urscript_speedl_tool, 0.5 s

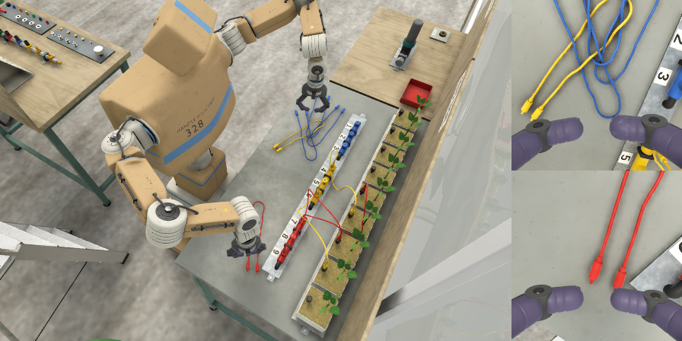R -29 1145 369, 0 100 0, 98 0 18, 19, tips 0 -18 130, 0 18 130. L 224 1048 918, 5 100 -4, 98 -6 -19, 18, tips 0 17 130, 0 -17 130. Base. Camera 2083, 0 85 52, 100 0 0

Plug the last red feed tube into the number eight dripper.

speedl(in_tool([-0.003, 0.008, 0.149, 0.00, -0.01, 0.03]), a=5) # right
rq_move(217) # right
set_thumb([0.000, 0.000, 0.000]) # right
set_index([0.000, 0.000, 0.000]) # right
speedl(in_tool([0.000, 0.000, 0.000, 0.00, 0.00, 0.00]), a=5) # left
rq_move(219) # left
set_thumb([0.000, 0.000, 0.000]) # left
set_index([0.000, 0.000, 0.000]) # left
set_base([0.000, 0.000, 0.000])
